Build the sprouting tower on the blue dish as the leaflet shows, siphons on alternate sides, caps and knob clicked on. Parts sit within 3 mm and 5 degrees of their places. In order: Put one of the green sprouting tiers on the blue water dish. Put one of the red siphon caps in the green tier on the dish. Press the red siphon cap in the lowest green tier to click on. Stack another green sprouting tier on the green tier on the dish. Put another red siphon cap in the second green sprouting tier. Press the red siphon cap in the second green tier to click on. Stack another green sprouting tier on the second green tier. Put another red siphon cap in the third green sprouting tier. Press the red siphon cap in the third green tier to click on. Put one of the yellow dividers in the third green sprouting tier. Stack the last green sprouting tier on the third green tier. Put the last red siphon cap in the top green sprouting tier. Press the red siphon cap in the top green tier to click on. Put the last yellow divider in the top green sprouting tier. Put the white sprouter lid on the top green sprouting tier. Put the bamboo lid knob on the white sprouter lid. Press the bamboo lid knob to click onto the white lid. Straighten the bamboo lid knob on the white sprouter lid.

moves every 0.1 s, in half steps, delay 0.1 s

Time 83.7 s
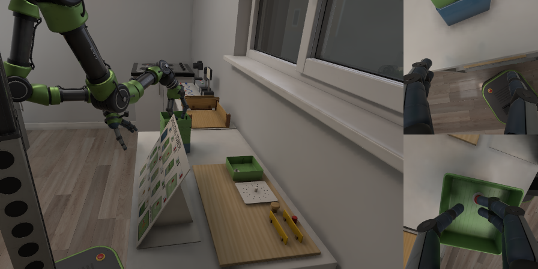C524 R475609554514597480418500443022t500479646i512518646m488520647e422564475 L415637547553584513494519402126t500575645i512426647m488426647e319568507

hold
Ri500506504
Ri500508504
Ri500509505
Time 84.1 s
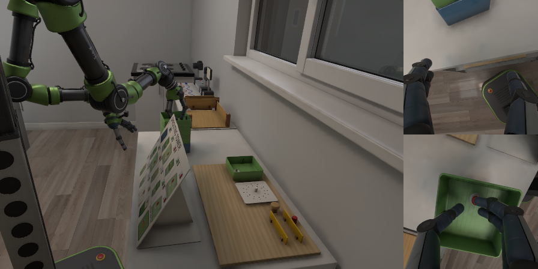C524 R474610553514597480418500443020t500479646i512514644m488520647e422564474 L415637547553584513494519402126t500575645i512426647m488426647e319568507

Ri500510505
R501514494i500511506
R506502501i500512506
R511486506i500513506
R511466508i500513506
R507444503i500512504
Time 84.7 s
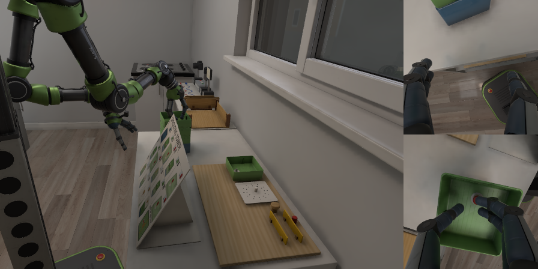C524 R475609554514597480418500443022t500479646i512518646m488520647e422564475 L415637547553584513494519402126t500575645i512426647m488426647e319568507

R504428501i500502500
R498426498i500494497
R498446498i500492497
R498468498
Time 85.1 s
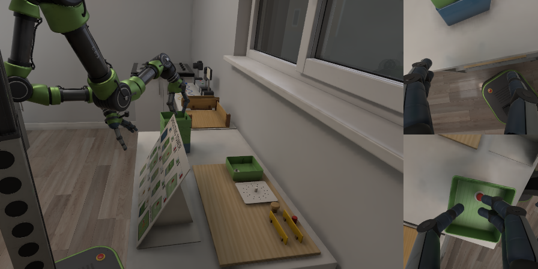C524 R476600555514597480418500443026t500479646i512525649m488520647e423563477 L415637547552584513494519402126t500575645i512426647m488426647e319568507

Ri500497499
hold
hold
hold
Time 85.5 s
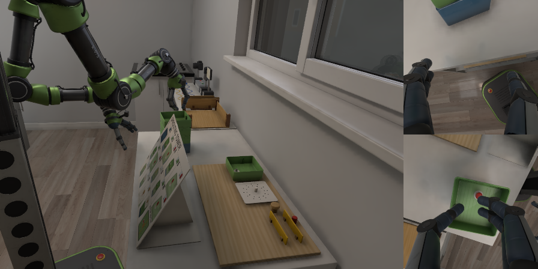C524 R476596555514597480418500443023t500479646i512520647m488520647e423562477 L415637547553584513494519402126t500575645i512426647m488426647e319568507

hold
R501498494500502500500 B500500502
R503500493 B500499504
R508500489500504500500 B500498506
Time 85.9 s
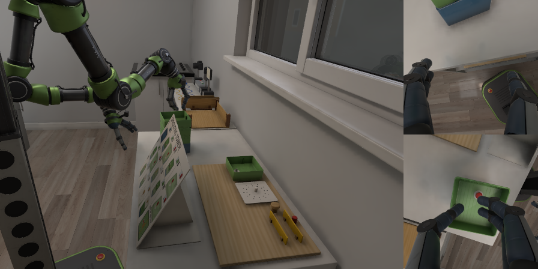C524 R476596555514597480418500443023t500479646i512520647m488520647e423562478 L415637547552584513494519402126t500575645i512426647m488426647e319568507

R509500487 B499498508
R512498482500504500500 B499498510
R512498480500506500500 B499498512
R515498477500508500500 B499497513
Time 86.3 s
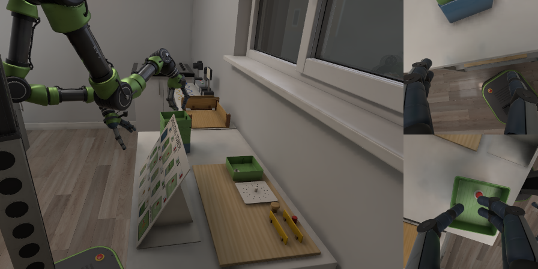C524 R476596555514597480418500442023t500479646i512520647m488520647e424562478 L414637548552584514496519402126t500575645i512426647m488426647e319568506

R520498476500508500500 B499496515
R523498472500508500500 B499496517
R526498469500508500500 B499496519
R525500467500510500500 B499496520
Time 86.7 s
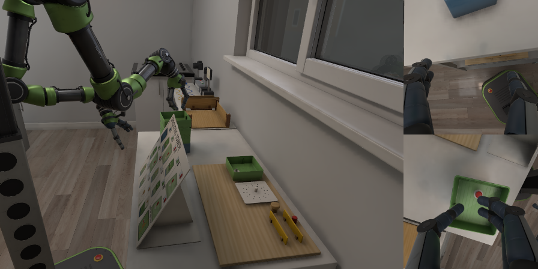C524 R476596556514597480418500442023t500479646i512520647m488520647e425563478 L410637549551584517501519402126t500575645i512426647m488426647e318568503

R525500468500512500500 B499495521
R527500464500512500500 B498495522
R530498463500512500500 B498495523
R532498460501512498500 B498495524
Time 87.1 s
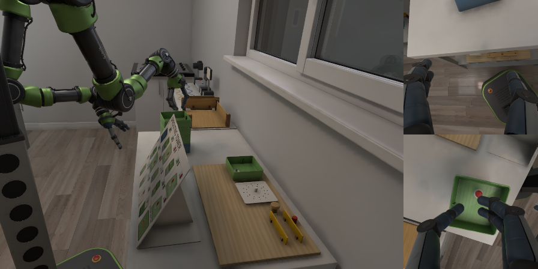C524 R475596556514597480418500442023t500479646i512520647m488520647e426564478 L406637550550584520507519402126t500575645i512426647m488426647e316568498

R533498460501512498500 B499494525
R533500461500512500500 B498494525
R533500459500514500500 B498494525
R534498458500514500500 B498494526
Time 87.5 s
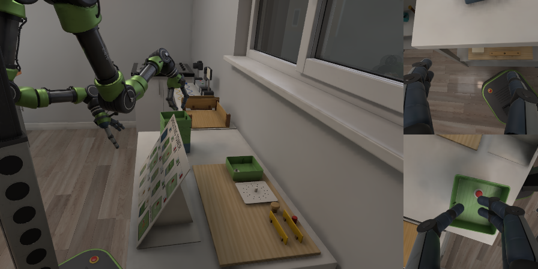C524 R475596556514597480419500442023t500479646i512520647m488520647e428565477 L401637551549584523514519403126t500575645i512426647m488426647e315568493

R533498458500514500500 B499494526
R534498458500512500500 B499494526
R532498460500512500500 B498495525
R533500460500512500500 B498495524
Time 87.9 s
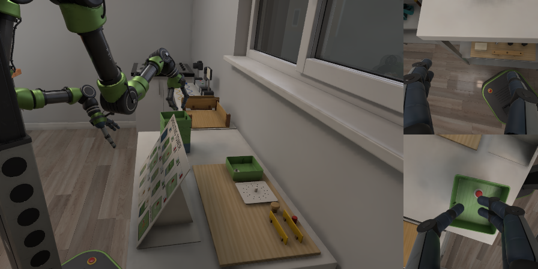C524 R475596556514597481419500442023t500479646i512520647m488520647e429566477 L396637551547584527521519404126t500575645i512426647m488426647e314568487

R531498462500512500500 B498495523
R530498461500512500500 B499494523
R529498464500512500500 B499495523
R529500466500512500500 B499495521
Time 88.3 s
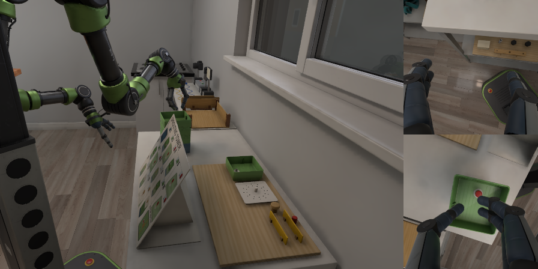C524 R475596556514597481419500442023t500479646i512520647m488520647e431567477 L391637551545584530527519406126t500575645i512426647m488426647e314568482

R528500468500510500500 B498496519
R523500470498510499500 B499496518
R521498471498508499500 B499497517
R519498474501508498500 B499496515
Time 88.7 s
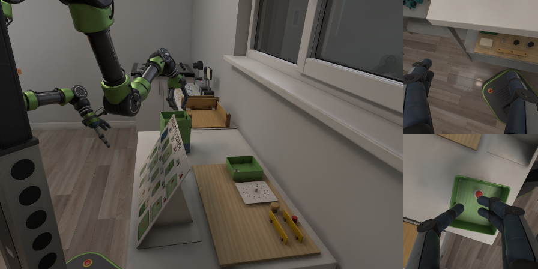C524 R476596556514597480418500442023t500479646i512520647m488520647e432568477 L387637551543584533532519407126t500575645i512426647m488426647e314568477

R517498478501508498500 B499497513
R516498480 B499497511
R514500483500506500500 B499498509
R509500487 B499498508
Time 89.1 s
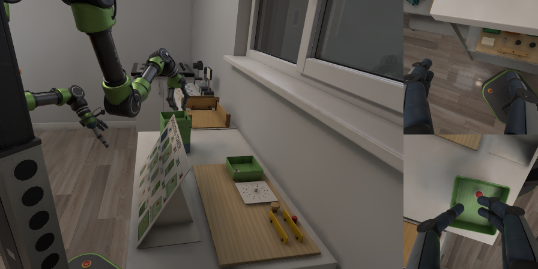C524 R476596555514597481418500442023t500479646i512520647m488520647e432568477 L384637551542584534536519409126t500575645i512426647m488426647e314568474

R505498489 B500499506
R503498492500502500500
hold
hold
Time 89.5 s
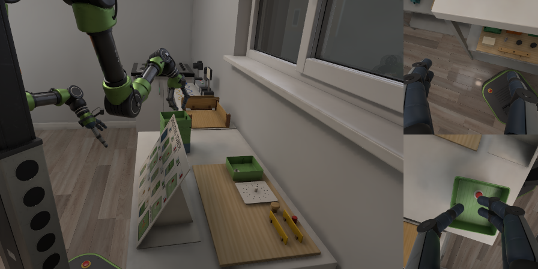C524 R476596555514597480418500443023t500479646i512520647m488520647e433569477 L383637551542584535537519409126t500575645i512426647m488426647e314568473

hold
R501494496502510497500
R505490494502522494500
R510488490504536491500
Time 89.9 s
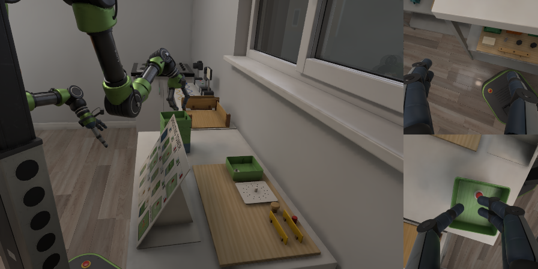C524 R476596555514597480417501445023t500479646i512520647m488520647e433569476 L383637551542584535537519409126t500575645i512426647m488426647e314568473

R519488484504544491500t500503500i500496500m500496500
R528492479506550489500t500504499i500497499m500497499
R536494472506550489500t500503500i500497500m500497500
R543496465508552489500t500504499i500497499m500497499
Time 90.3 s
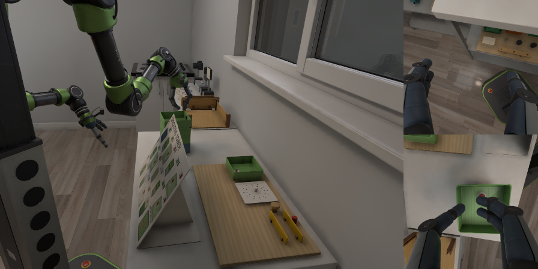C524 R479594553514597480406507466018t500482645i512517646m488517646e433568478 L383637551542584535537519409126t500575645i512426647m488426647e314568473

R550498460508550489500t500499500i500501500m500501500
R553500455510552490500t500499500i500499500m500500501
R556502452510552490500m500500501
R557502450512550491500
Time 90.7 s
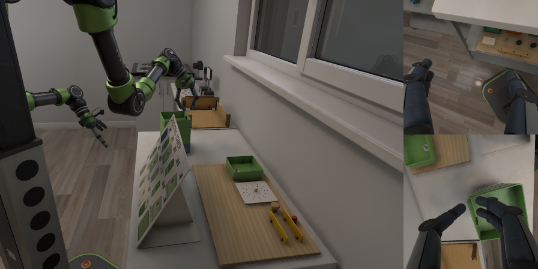C524 R487594547514597480401513494017t500483645i512516646m488517647e435568478 L383637551542584535537519409126t500575645i512426647m488426647e314568473

R558504448512550491500
R559504447513550492500
R560506445514550491500
R562506444517548490500
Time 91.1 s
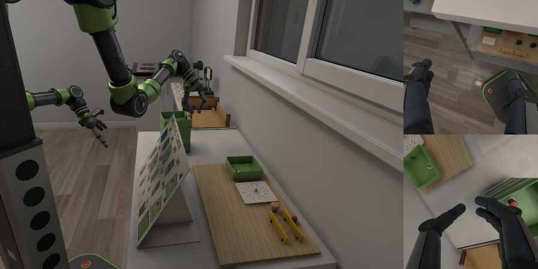C524 R496595539513598484404517522016t500483645i512516646m488516647e438568477 L383637551542584535537519409126t500575645i512426647m488426647e314568473

R560506442518548489500
R557506443521546488500
R554508443522546487500
R554508443524546488500
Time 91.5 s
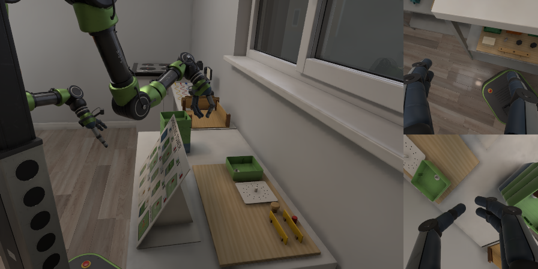C524 R506596530515598490414518548016t500483645i512515646m488516647e440569473 L383637551542584535537519409126t500575645i512426647m488426647e314568473

R553506445524544488500
R552508444524544488500
R552508444527544487500
R552508444527544487500
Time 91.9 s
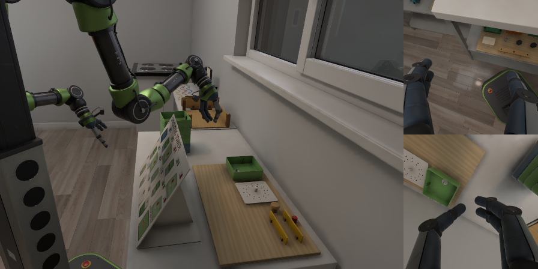C524 R515598522520598499430515570016t500483645i512515646m488516647e441570469 L383637551542584535537519409126t500575645i512426647m488426647e314568473

R553508442528544489500
R550508442527544490500
R551508441527544490500
R550508442528544493500
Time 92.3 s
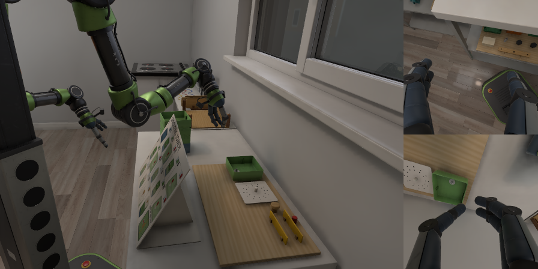C524 R524599513527596508450506586016t500483645i512515646m488516647e442570465 L383637551542584535537519409126t500575645i512426647m488426647e314568473

R548508441528544493500
R548510441528544496500
R547510440528544496500
R547510440530542497500
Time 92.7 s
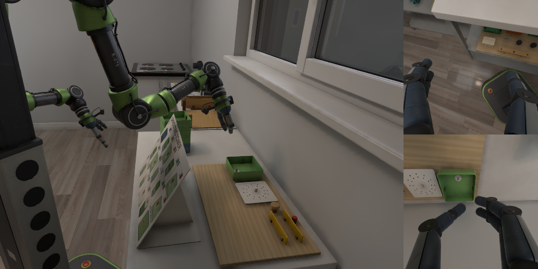C524 R532601504533593516472494596016t500483645i512515646m488516647e443571461 L384637551542584535537519409126t500575645i512426647m488426647e314568473

R546508442530542497500
R544508443531542498500
R544508443530544500500
R543508442532544501500
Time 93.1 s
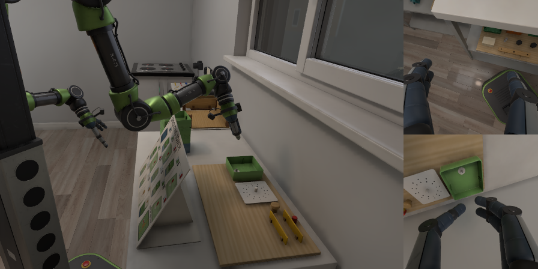C524 R540603496539589523495477597016t500483645i512515646m488516647e445571458 L384637551542584535537519409126t500575645i512426647m488426647e314568473

R542508444530542503500
R542510444532542504500
R540508445532542504500
R540508445532542504500
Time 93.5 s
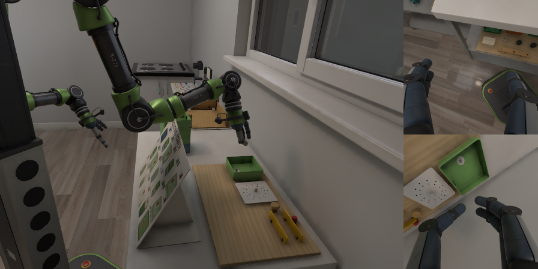C524 R547604487543586528518461590016t500483645i512515646m488516647e448571456 L384637551542584535537519409126t500575645i512426647m488426647e314568473

R538508446532542504500
R535508446531540505500
R534508448532540507500
R534508448532540507500
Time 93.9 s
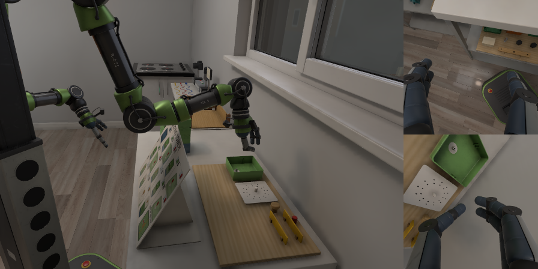C524 R554606479548582533538447576016t500483645i512515646m488516647e451570453 L384637551542584535537519409126t500575645i512426647m488426647e314568473

R532508449534540508500
R531508451533540509500
R531508451533540509500
R530506453532542511500
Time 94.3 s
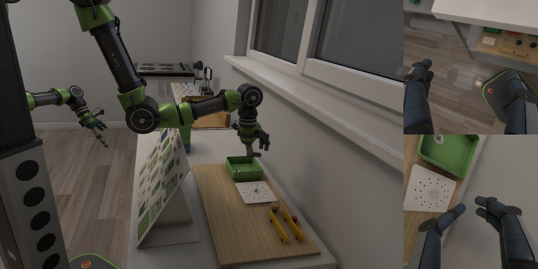C524 R559607471552577536556437555016t500483645i512515646m488516647e455569450 L384637551542584535537519409126t500575645i512426647m488426647e314568473

R527506453532542511500
R526506455530540513500i500501500
R526506455530540513500
R525506456531540515500
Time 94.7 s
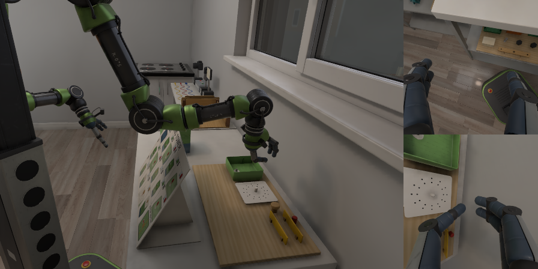C524 R564609464555575537569434529016t500483645i512516646m488516647e459567447 L384637551542584535537519409126t500575645i512426647m488426647e314568473

R522508457530540517500
R522506457530540517500
R521506458527540517500
R521504461527540517500
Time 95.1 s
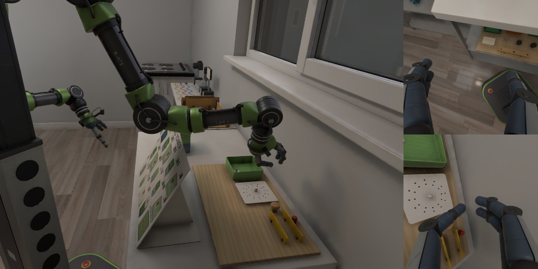C524 R569610457557574537579438502016t500483645i512516646m488516647e464565443 L384637551542584535537519409126t500575645i512426647m488426647e314568473

R520506463526540519500
R517506463526542522500
R517506463526542522500
R516504465525542521500
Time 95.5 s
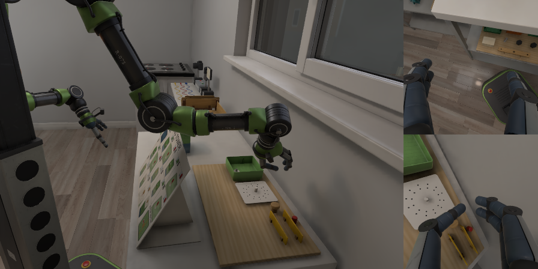C524 R572612451557575535582449475016t500483645i512516646m488516647e469563440 L384637551542584535537519409126t500575645i512426647m488426647e314568473

R516504465525542521500
R515504466522542521500
R515504466522542521500
R514506468520544520500
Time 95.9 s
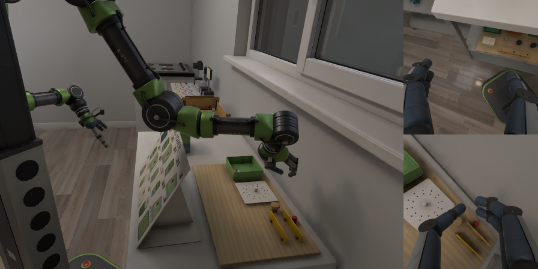C524 R575613446555577531579463451016t500483645i512516646m488516647e473560437 L384637551542584535537519409126t500575645i512426647m488426647e314568473

R514506468520544520500
R513506470520544520500
R513504470520546517500
R513504470520546517500
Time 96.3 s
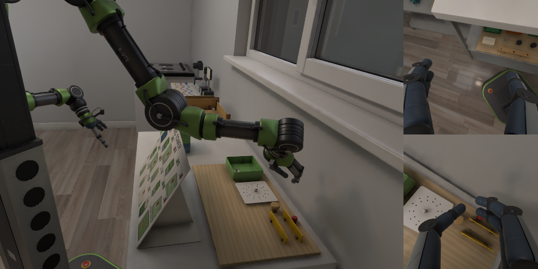C524 R578614441554580527568478429016t500483645i512516646m488516647e476558434 L384637551542584535537519409126t500575645i512426647m488426647e314568473

R510506470518546516500
R510506470516548515500
R509506472516548515500
R507506473515548514500
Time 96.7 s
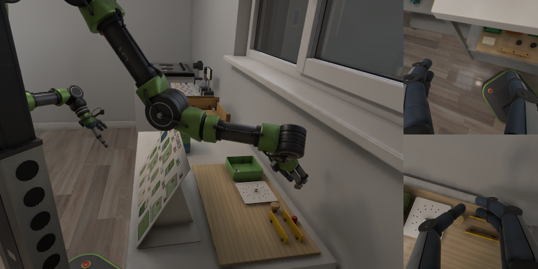C524 R580615436552583521548492413016t500483645i512516646m488516647e477557432 L384637551542584535537519409126t500575645i512426647m488426647e314568473

R506506475516548512500
R506508475514548511500
R506506475514550511500
R505506476513550512500
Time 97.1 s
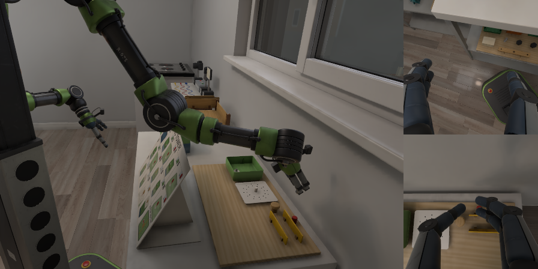C524 R582617431551585514524502403016t500483645i512516646m488516647e475558431 L384637551542584535537519409126t500575645i512426647m488426647e314568473

R505506476513550512500
R504506478512550511500
R503508480512550511500
R501508481510550513500
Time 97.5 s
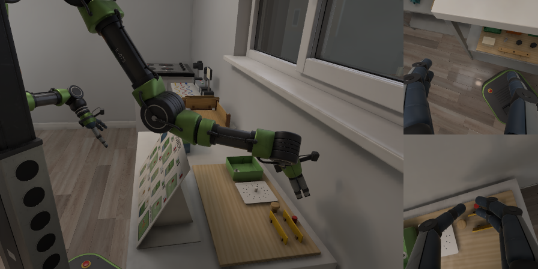C524 R583618428548588507496510401016t500483645i512516646m488516647e474559431 L384637551542584535537519409126t500575645i512426647m488426647e314568473

R500506483509548512500
R500504487507534508500
hold
hold
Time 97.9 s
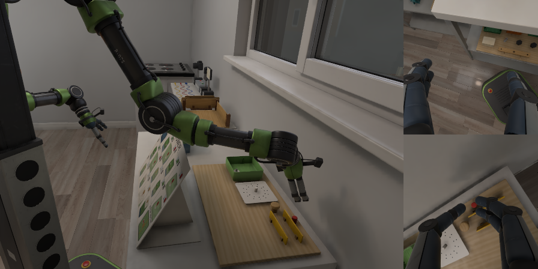C524 R583620425543590500472514405016t500483645i512516646m488516647e472560432 L384637551541584535537519409126t500575645i512426647m488426647e314568473

hold
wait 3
R496496502
R495496504
hold
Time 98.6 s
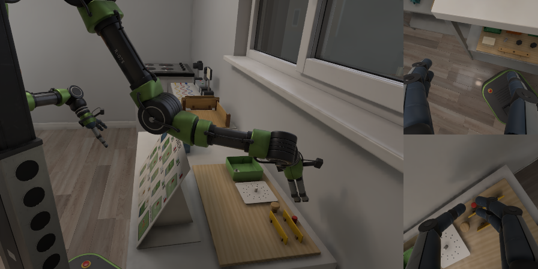C524 R583620425543590500470514406016t500483645i512516646m488516647e472560432 L384637551542584535537519409126t500575645i512426647m488426647e314568473

hold
hold
hold
R496500495502516504500
R497504490504532508500
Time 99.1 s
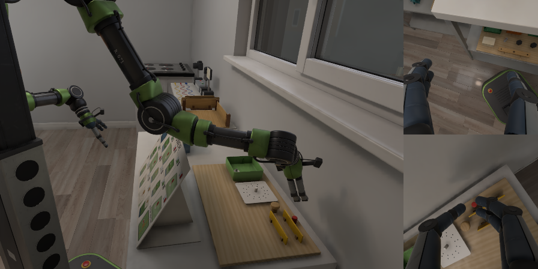C524 R583620425543590500470514406016t500483645i512516646m488516647e471561432 L384637551542584535537519409126t500575645i512426647m488426647e314568473

R497506488506546512500
R496508489506550512500
R497508490506550512500
R496508492506550512500
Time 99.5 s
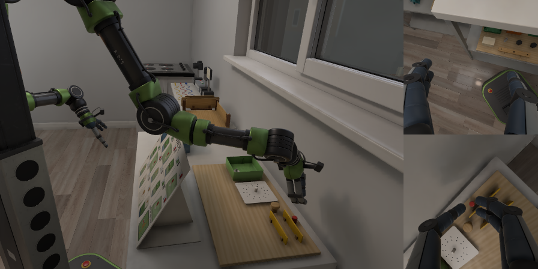C524 R583621423536593493448514415016t500483645i512516646m488516647e470561434 L384637551542584535537519409126t500575645i512426647m488426647e314568473

R495508494504552511500
R492508494503552512500
R491508496502552511500
R490508497502550511500
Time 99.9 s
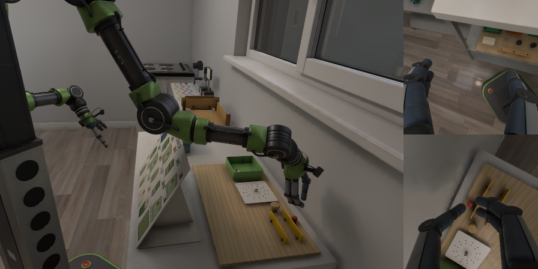C524 R582623422527595487426512434016t500483645i512516646m488516647e470562436 L384637551541584535537519409126t500575645i512426647m488426647e314568473

R489508502502550511500
R488510503500550513500
R486510505499550512500
R488508506499546512500
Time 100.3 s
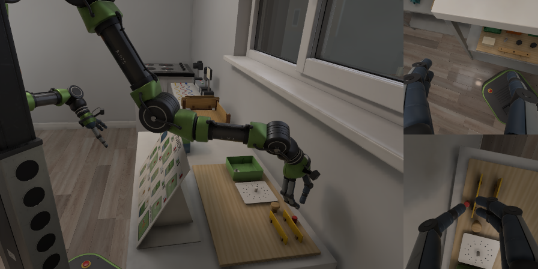C524 R580625422516597482410506457016t500483645i512516646m488516647e470562438 L384637551542584535537519409126t500575645i512426647m488426647e314568473

R488506506498542509500
R490504507498534509500
R490504503498524506500
hold
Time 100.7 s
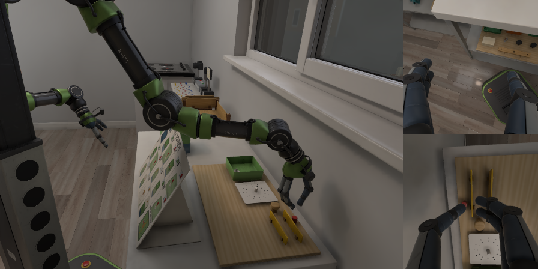C524 R578627423506598479403501478016t500483645i512516646m488516647e472561440 L384637551541584535537519409126t500575645i512426647m488426647e314568473

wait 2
R497496500
hold
R497510498
R499536492
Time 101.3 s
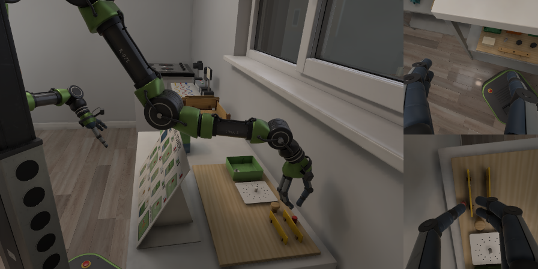C524 R578627423504597478402500481016t500483645i512516646m488516647e473560441 L384637551541584535537519409126t500575645i512426647m488426647e314568473

R501560486
R503574482
R503574482t500504500i500495500m500494499
R500566483
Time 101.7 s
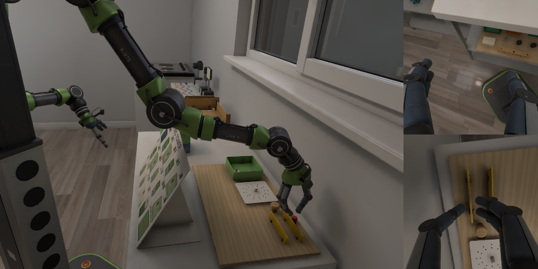C524 R578634422504597478402500481016t500483645i512516646m488516647e476559440 L384637551542584535537519409126t500575645i512426647m488426647e314568473

R500548487t500504500m500494500
Rt500504500i500495500m500495500
R497510498t500504500i500495500m500495500
Rt500504500i500495500m500495500
